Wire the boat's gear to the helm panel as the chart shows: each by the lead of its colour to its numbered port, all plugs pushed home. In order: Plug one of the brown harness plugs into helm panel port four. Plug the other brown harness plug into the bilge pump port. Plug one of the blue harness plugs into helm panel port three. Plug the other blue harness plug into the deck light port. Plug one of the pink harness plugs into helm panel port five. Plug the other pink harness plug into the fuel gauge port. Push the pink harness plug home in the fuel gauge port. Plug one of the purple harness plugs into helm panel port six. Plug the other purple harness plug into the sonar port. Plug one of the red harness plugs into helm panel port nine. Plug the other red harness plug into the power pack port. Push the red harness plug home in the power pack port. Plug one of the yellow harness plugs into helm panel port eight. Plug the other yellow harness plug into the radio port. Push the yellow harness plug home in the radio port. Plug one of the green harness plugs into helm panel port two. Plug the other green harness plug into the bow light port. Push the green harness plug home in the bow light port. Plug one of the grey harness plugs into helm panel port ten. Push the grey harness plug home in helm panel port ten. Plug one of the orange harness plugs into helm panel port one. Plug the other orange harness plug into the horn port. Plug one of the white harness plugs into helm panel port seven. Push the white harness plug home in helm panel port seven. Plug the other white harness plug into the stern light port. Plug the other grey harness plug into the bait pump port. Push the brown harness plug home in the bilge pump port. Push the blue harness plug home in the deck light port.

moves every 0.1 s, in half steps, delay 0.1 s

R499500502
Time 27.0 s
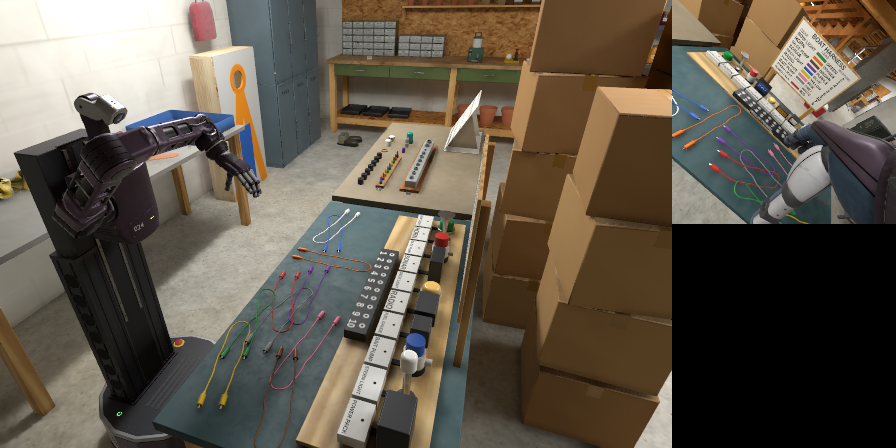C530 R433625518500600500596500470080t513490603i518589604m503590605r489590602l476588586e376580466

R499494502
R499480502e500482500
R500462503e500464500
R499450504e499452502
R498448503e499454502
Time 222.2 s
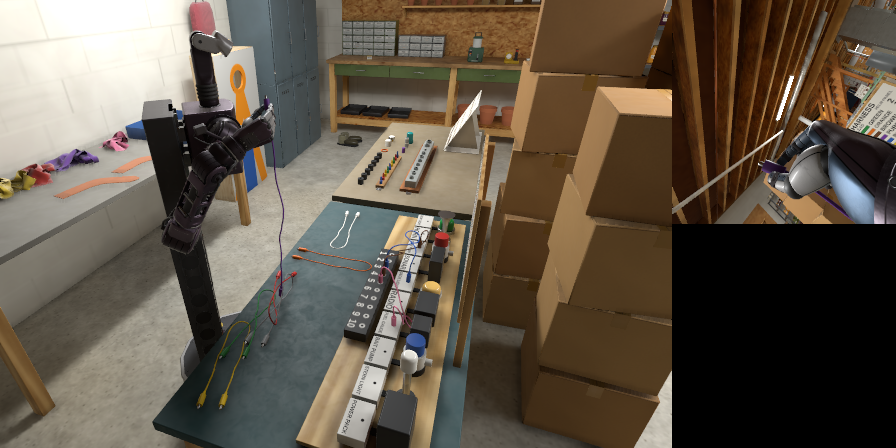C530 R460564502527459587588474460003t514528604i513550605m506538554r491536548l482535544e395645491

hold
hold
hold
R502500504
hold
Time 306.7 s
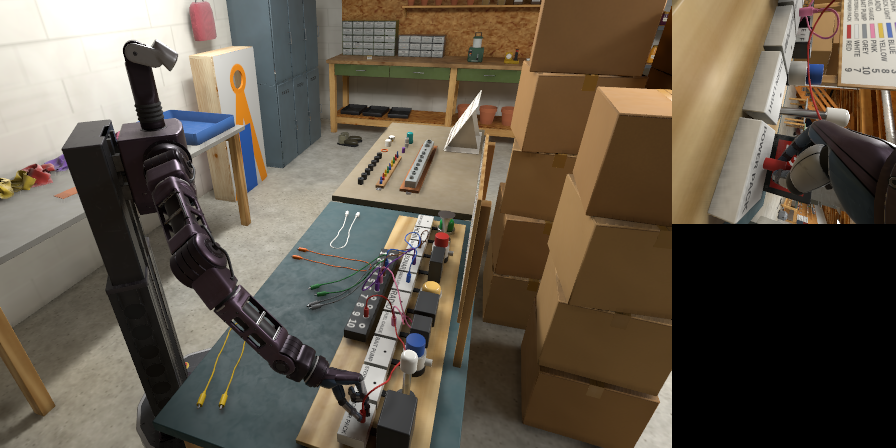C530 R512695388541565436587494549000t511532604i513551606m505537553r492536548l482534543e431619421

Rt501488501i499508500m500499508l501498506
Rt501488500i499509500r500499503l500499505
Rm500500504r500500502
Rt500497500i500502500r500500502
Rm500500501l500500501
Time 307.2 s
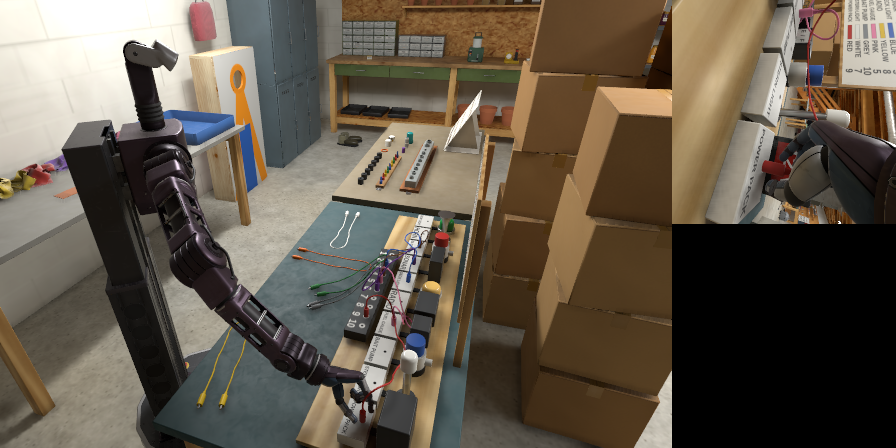C530 R512695389541565436587494549017t512518604i513560605m505536562r492534555l482533550e431618421

R499498502t500501500i500499500
R496490509t500499500i500501500
R488478521t500499500
R480464532
R473454542
R464450543
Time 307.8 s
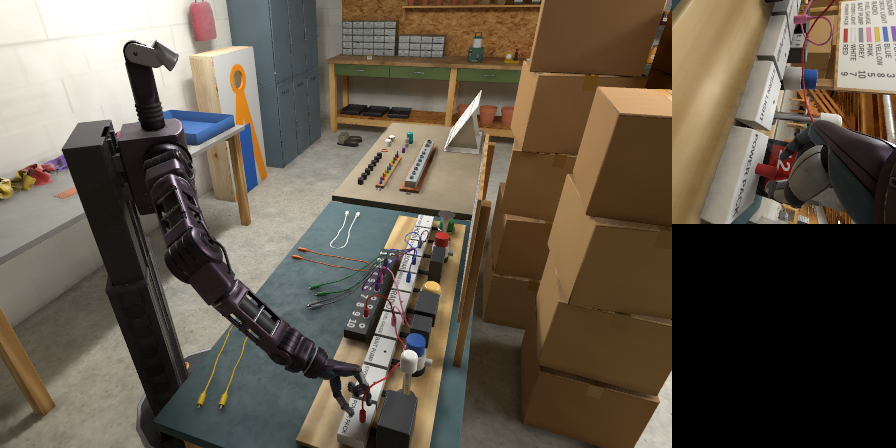C530 R510690393541565436587494549017t512518604i513561605m505536562r492534555l482533550e429609417

R453448538
R445450532
R442450530
R454460524
R476480513
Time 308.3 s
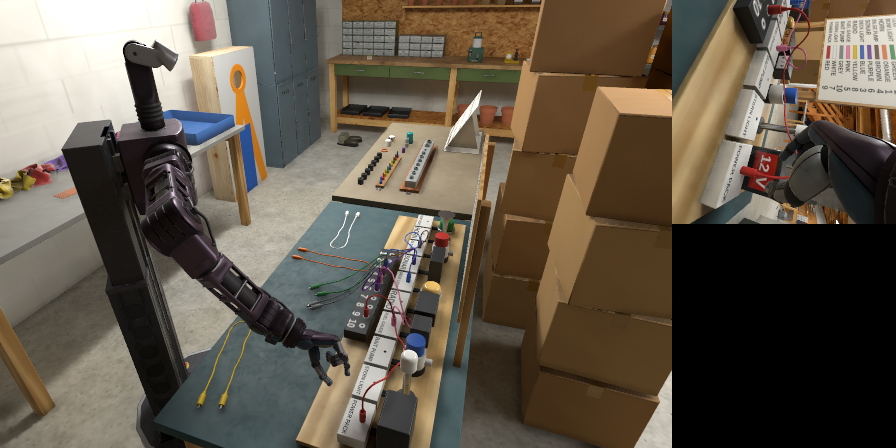C530 R497677401541565436587494549018t512518604i513561605m505536562r492534555l482533550e424591415

hold
R502500501
hold
B501501495
B503505482
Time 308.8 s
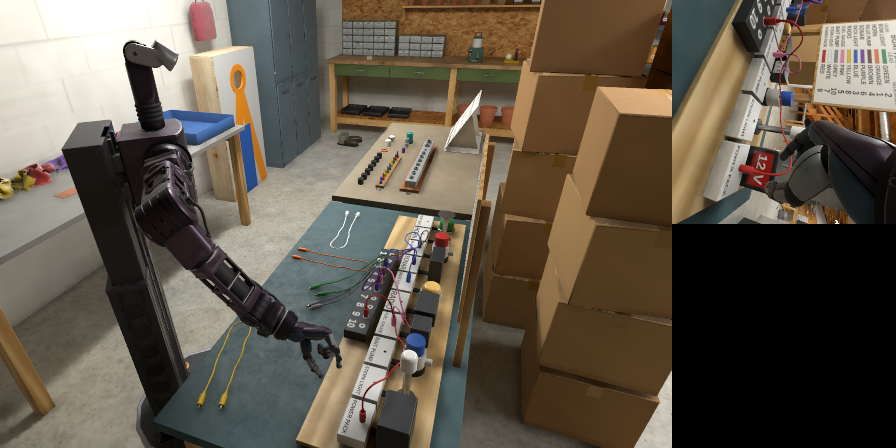C530 R495676402541565436587494549018t512518604i513561605m505536562r492534555l482533550e424590415

B507510464
B510515447
B512517438
B511518437
B510516443
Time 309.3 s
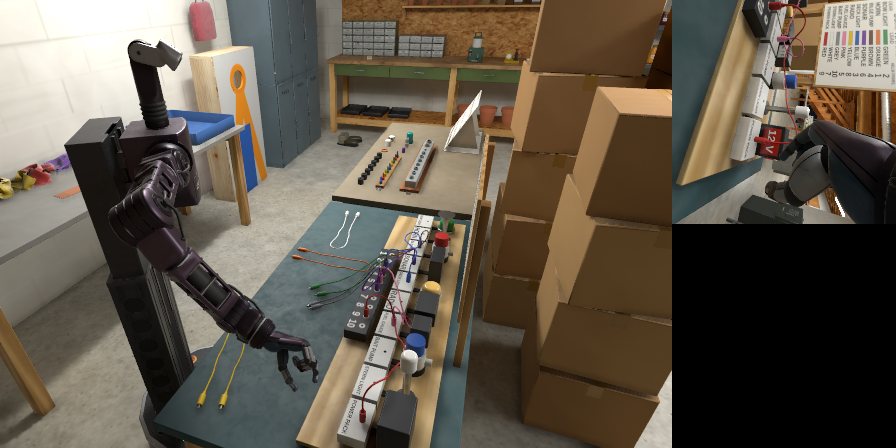C530 R477676390530565430594494535018t512518604i513561605m505536562r492534555l482533550e407589415

B508512458
B505507476
hold
hold
hold
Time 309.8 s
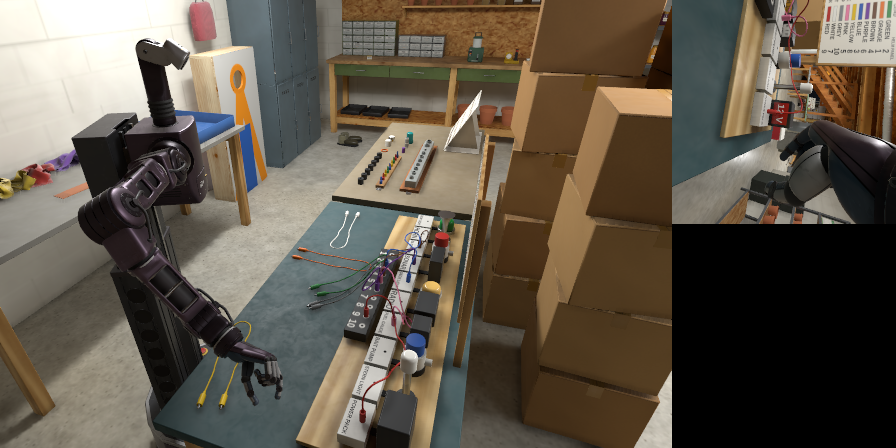C530 R465676385523565427597494525018t512518604i513561605m505536562r492534555l482533550e399590416

hold
hold
hold
hold
R497500505
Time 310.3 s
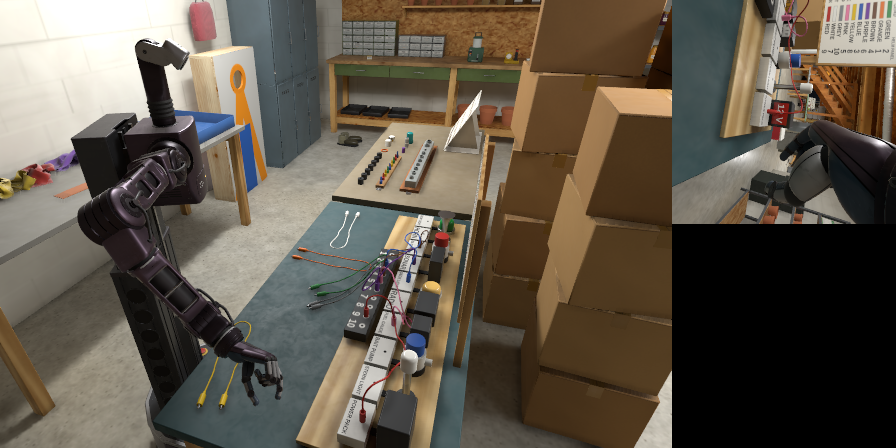C530 R465676385523565427597494525018t512518604i513561605m505536562r492534555l482533550e399590416

R483510520502504501500
R465520539503508502500
R449528554507512505500
R439532562508516506500
R434536566508520506500
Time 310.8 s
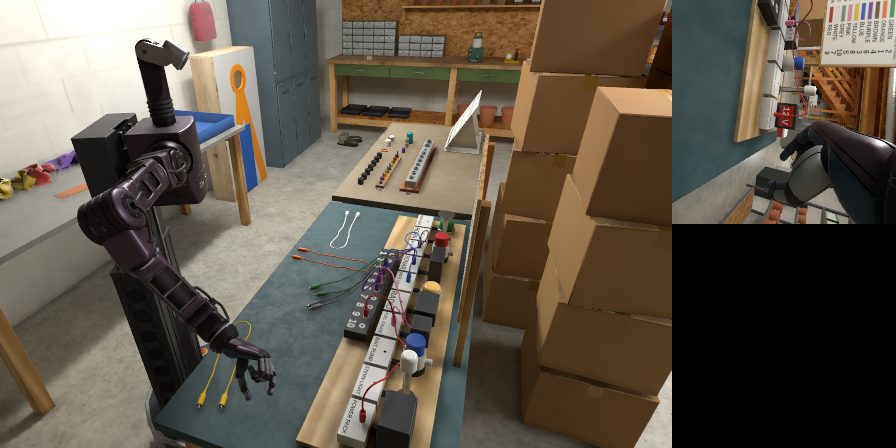C530 R457681393517568428598495519018t512518604i513561605m505536562r492534555l482533550e399590416

R435536567508520506500
R436538565510520507500
R439538562509518504500
R445538557508516503500
R454538548505512503500
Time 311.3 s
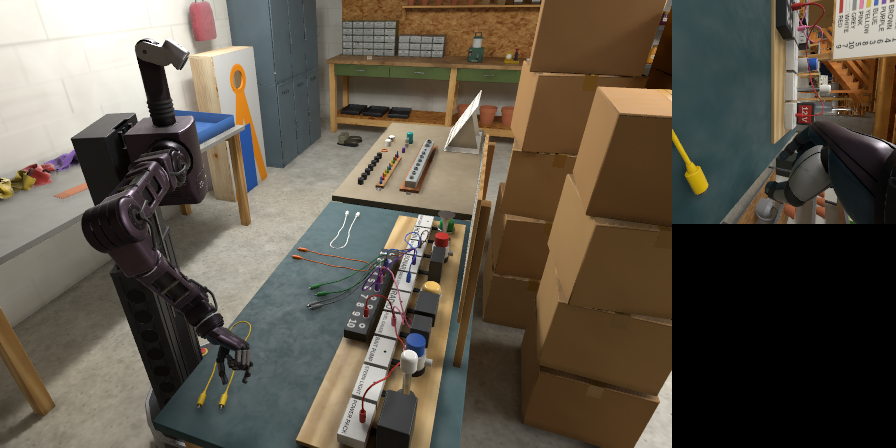C530 R440690409502574433600498502018t512518604i513561605m505536562r492534555l482533550e400597415

R465538539505508503500
R475534529
R486522517
hold
hold
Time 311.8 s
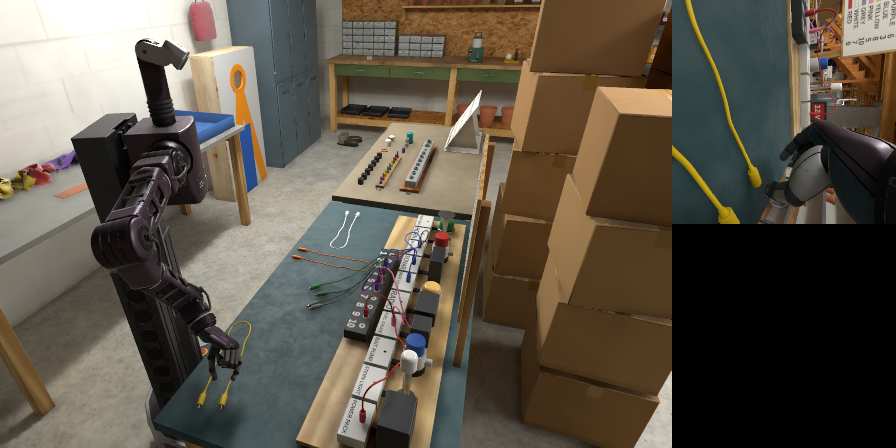C530 R432698416498576435600500497018t512518604i513561605m505536562r492534555l482533550e400604416

hold
hold
hold
R503500500
hold
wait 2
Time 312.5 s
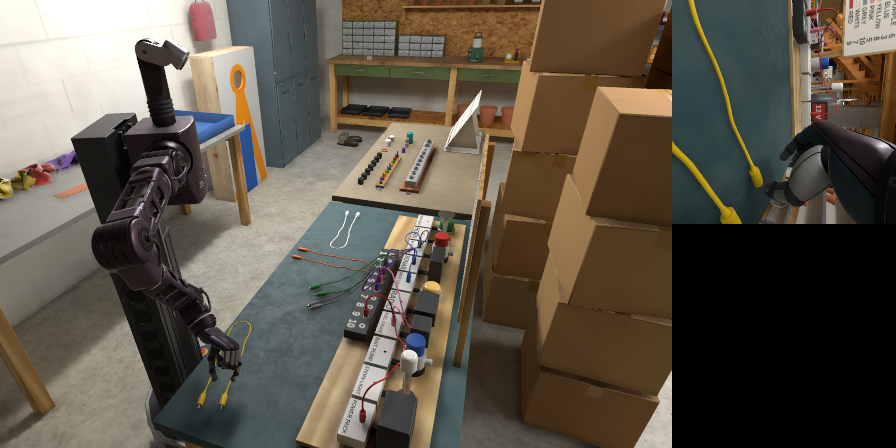C530 R433698416498576435600500497018t512518604i513561605m505536562r492534555l482533550e400604416

R501516488500502500500t500504499i500496499
R500534476498504499500t501509498i501491498m500500498r500500498l500500498
R500542473500504500500t500503500i500497500m500501500r499500500l501500500
R500538480500504500500t501506499i501494499m500500499r500500498l500500499
R499530487t500500501i500499501m500500502r500500501l500500501
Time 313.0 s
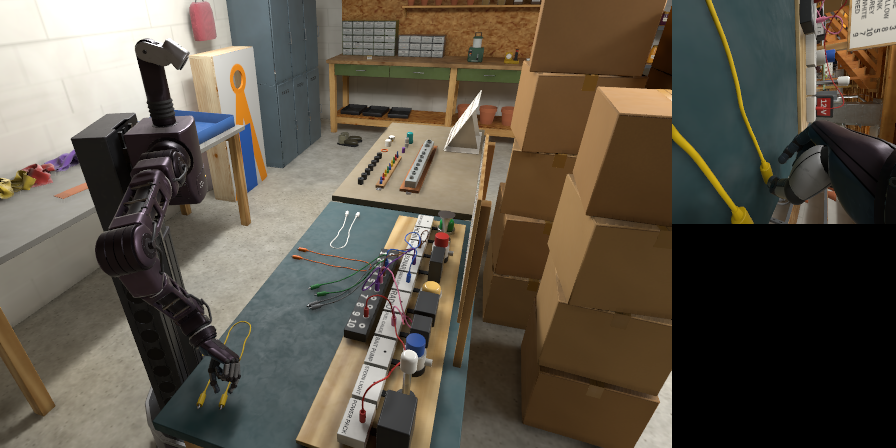C530 R433706411496576435600500494009t513524604i513555605m506537561r491534555l482533549e401609416

R500520493t500501501i500498501
R501510498t499501501i499499501
Rt500503500i500496500
Rt500504500i500495500
Rt501504500i501494500
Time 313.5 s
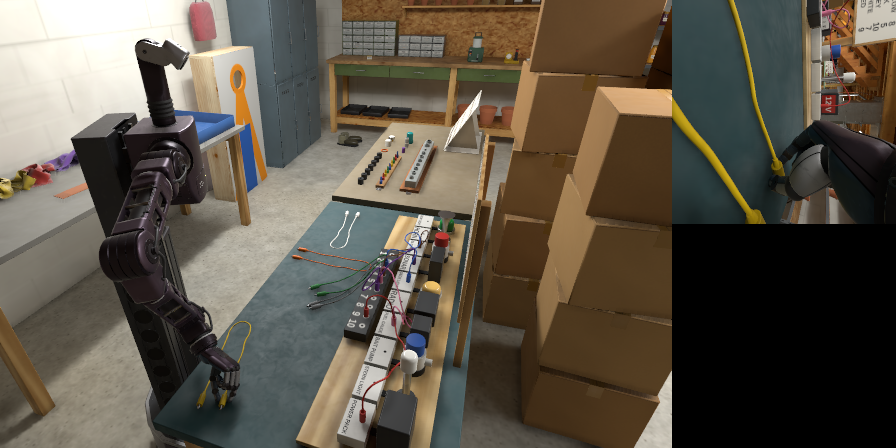C530 R433708410496575434600500494005t512526604i513552606m506536563r492534555l482533550e401612417

Rt500504500i501494500
Rt500503499i501495498
Rt501509497i502489496m500500498r500500498l500500499
Rt502515495i503483493m500500497l501500498
R499498502t502516494i503483493r500500497
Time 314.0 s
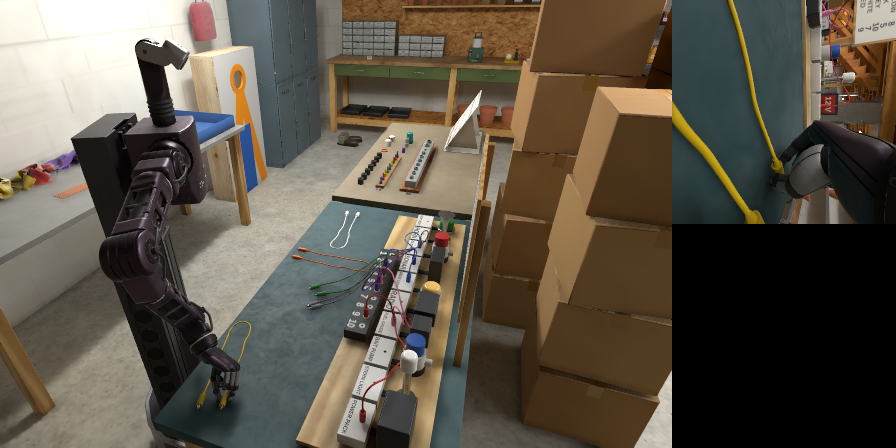C530 R433708410496575434600500494002t513528604i513550606m506536561r492534554l482533549e401612417

R500482503i503482493m500500497l501501498
R505464503t501513495i502485494m500500497r500500498l501500498
R517442510508506499500t501508498i502490497r500500498
R528432515518514498500t501507498i502492497m500500497r500500498l500500498
R538428519524520497500r500500498l500500498
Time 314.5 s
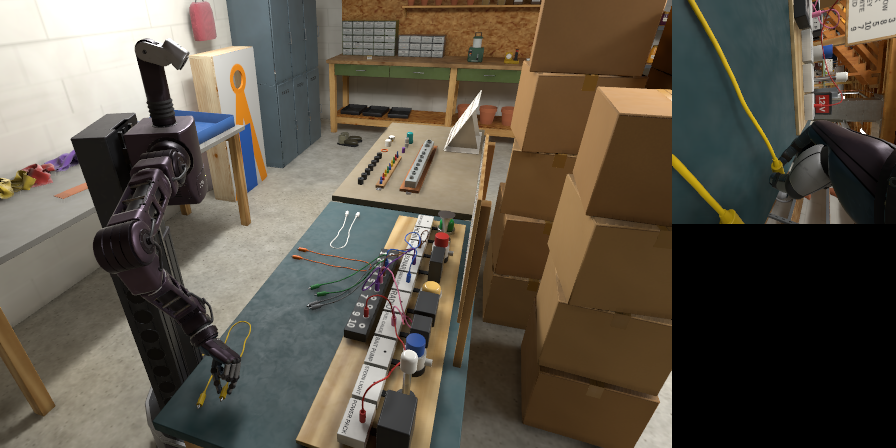C530 R436697412493581441599500487002t513528604i514549605m506537557r492534551l483533546e400602416

R543436523527522497500i501492498m500500497r500501498
R549446525529524494500l500501499
R552456527530524492500t501509497i501491497m500501498l500501499
R554468528530524492500t501508498i501492497r500501499
R555474529529524491500l500501499
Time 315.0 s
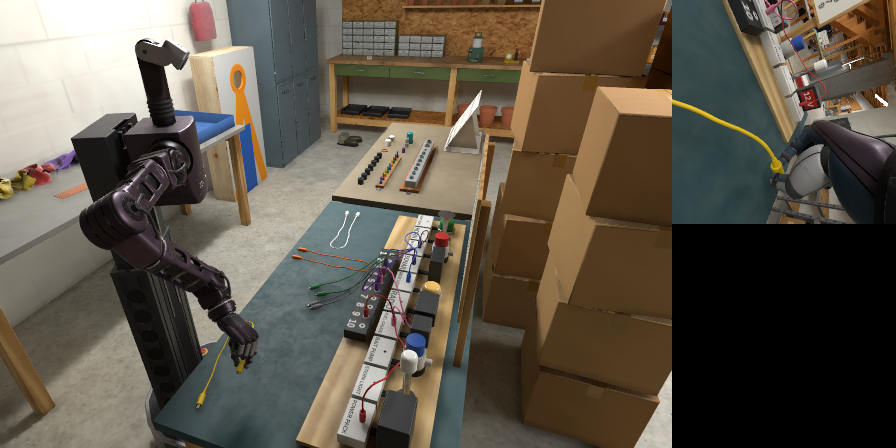C530 R447686418488592463595500469003t513528604i514549606m506538554r492535549l482534544e399591416

R555482529527524490500
R552486527528524488500t501509497i501491497
R550488526528524485500t501508498i501492498r499501499
R549488528526524484500t501510497i501491497
R548490529526522484500t501508498i501492498
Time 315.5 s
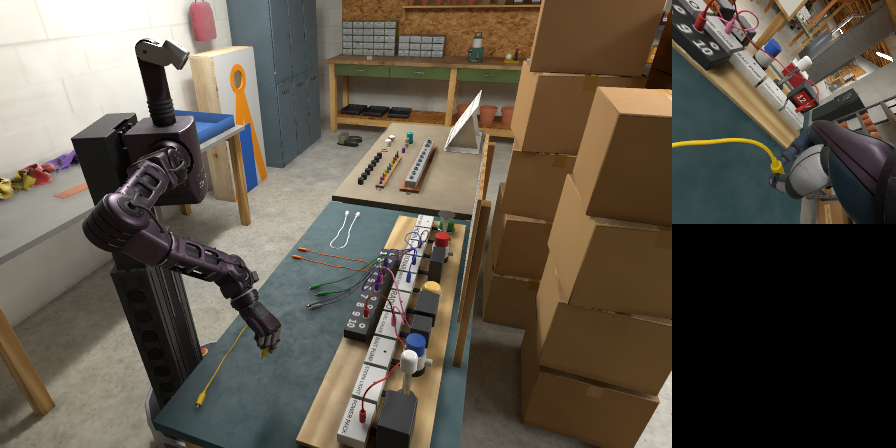C530 R461683425494599489586500449003t513528604i513550606m506538554r491536548l482535544e401593416

R549490528526524484500
R549490528524524483500
R547490526523524482500t502509498i502491497
R546492528522524479500t501508498i501492497
R546492528522524479500t501509498i501491497
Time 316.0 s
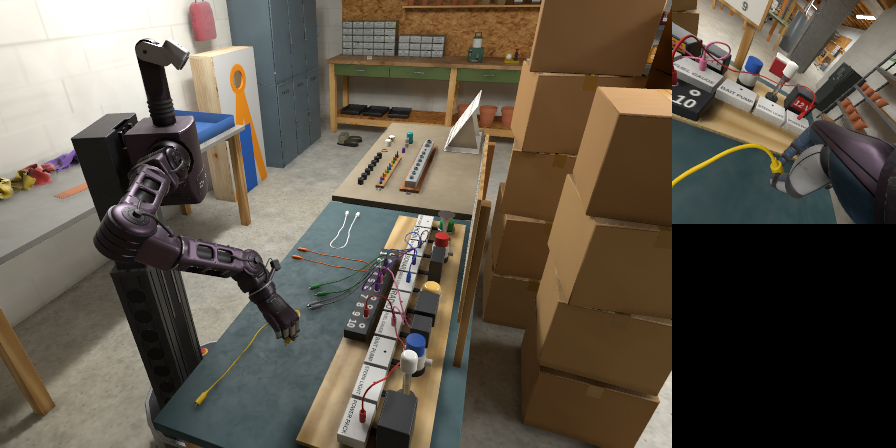C530 R474680433509599510573500432003t513528605i513549606m506538553r491536548l482535544e403599416

R546490528521524478500t501508497i501492497
R545490530519524477500
R547492531519524477500
R548492532519524474500
R550492530516524474500
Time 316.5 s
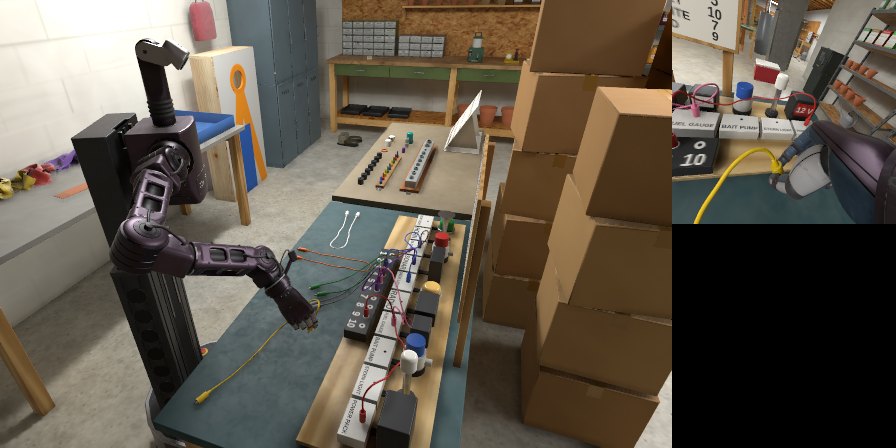C530 R487678440533592523557500418003t512527604i513549605m506538553r491536548l482535543e408608417

R550492533516524474500
R552490534514524473500
R555490537513524472500
R558492539513524472500
R560494540513524472500e542558535
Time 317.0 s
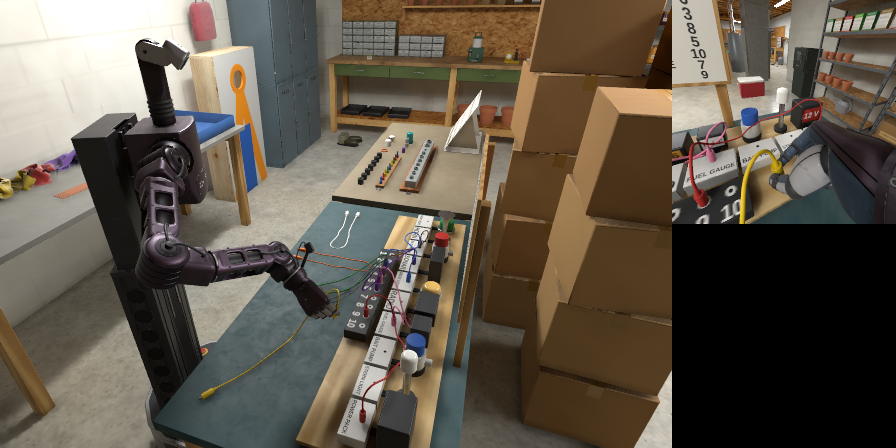C530 R502676449558578524539500408003t512527604i513549605m506538553r491536548l482535543e415622422

R560500540510522473500
R557506538507518476500t502509498i501493498
R536508526504512483500i501492498
Rt502511497i501490497
Rt502509497i501491497
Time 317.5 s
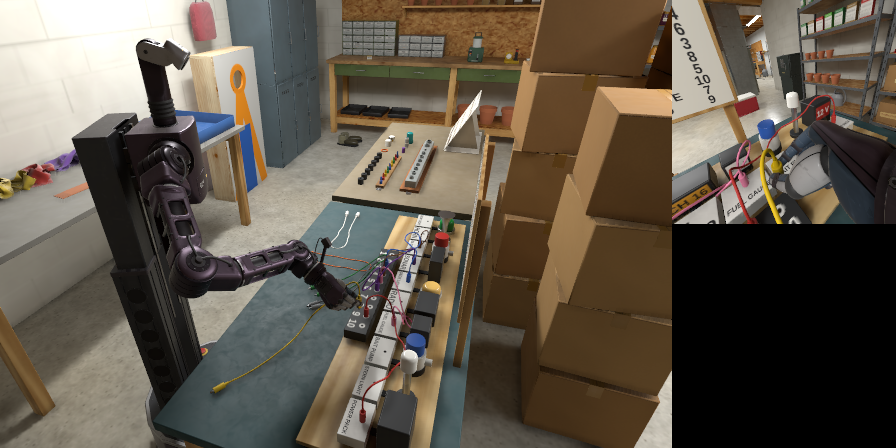C530 R513676455573566520526500403003t513528604i513550606m506538553r491536548l482535543e423633431

Rt502508498i501492497
hold
hold
hold
R498500503
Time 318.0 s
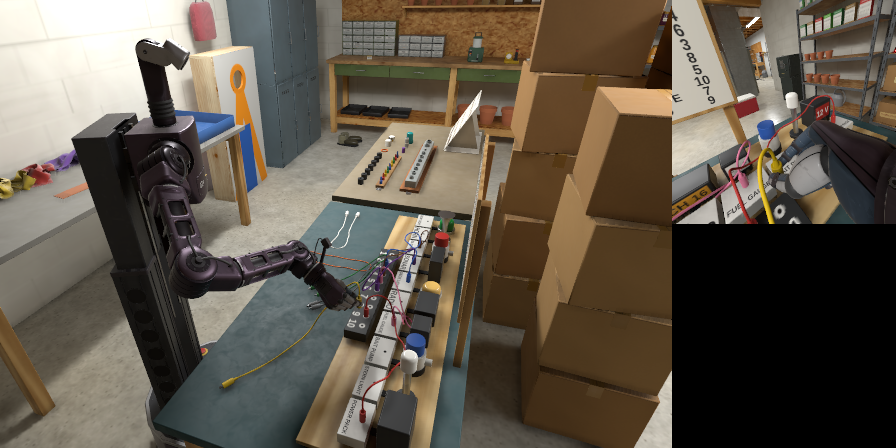C530 R513676455573565520526500403003t513528604i513550605m506538553r491536548l482535543e423633431

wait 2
R499498502
hold
B501503498
B504511493
B508524485
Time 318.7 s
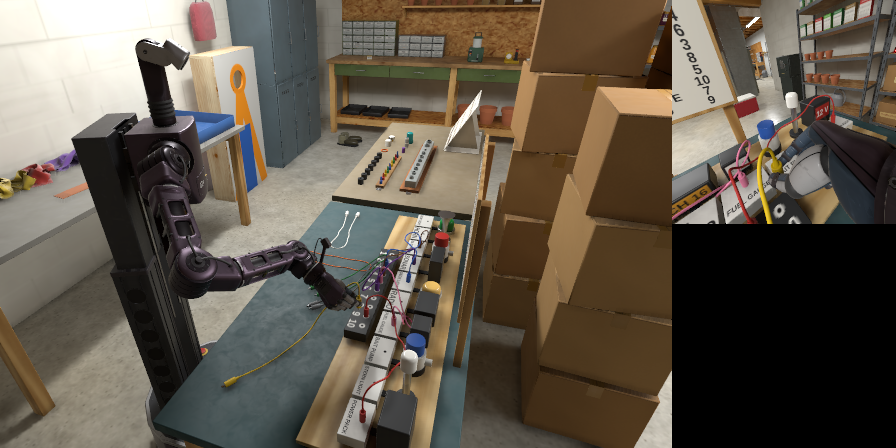C530 R513676455573565520526500403003t513528604i513550605m506538553r491536548l482535543e422633432

B512537477
B516547471
B519555466
B521560463
B523563460
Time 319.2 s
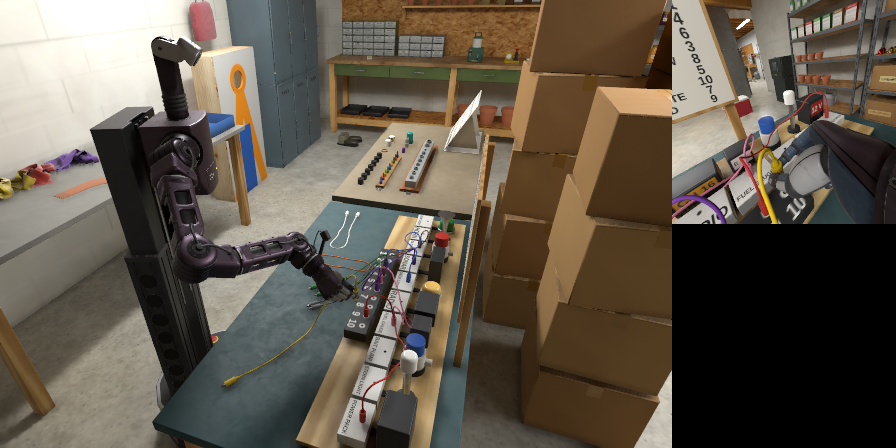C530 R511676465575565513517500401003t513528604i513550605m506538553r491536548l482535543e418633452

B523562461
B521559463
B518553467
B515544472
B511533480
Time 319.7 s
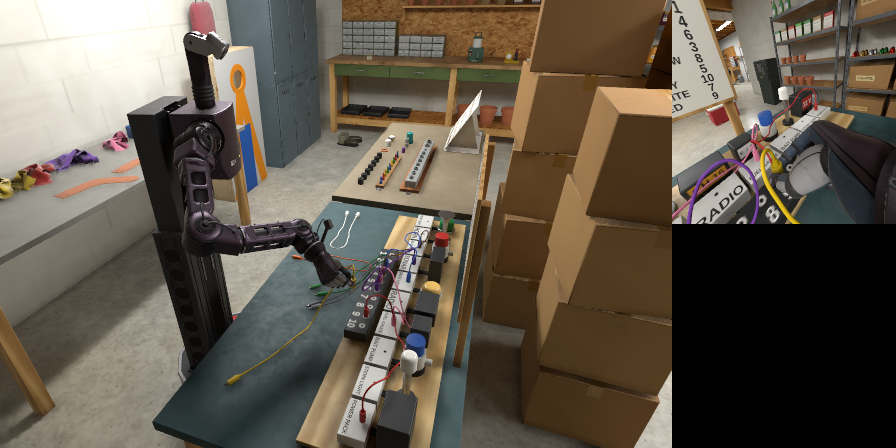C530 R510676478575566503504500400003t513528604i513550605m506538553r491536548l482535543e416633475

B507521487
hold
hold
hold
hold
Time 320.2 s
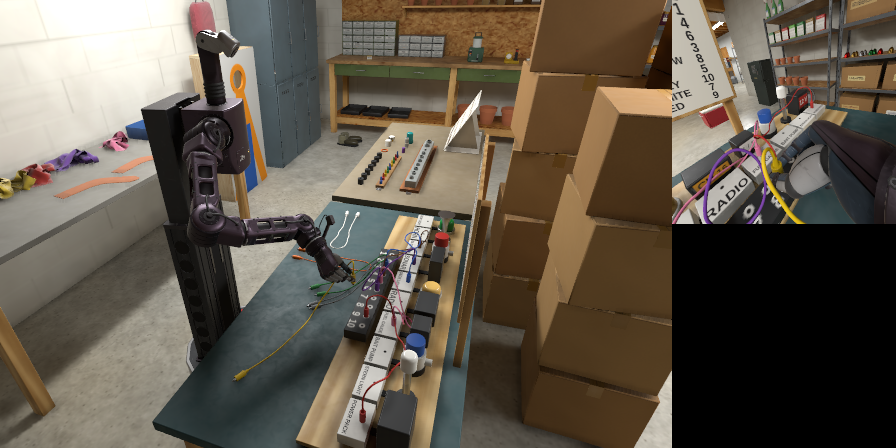C530 R510676480576566500500500400003t513528604i513550605m506538553r491536548l482535543e416633480

hold
hold
hold
hold
R510490500500504500500
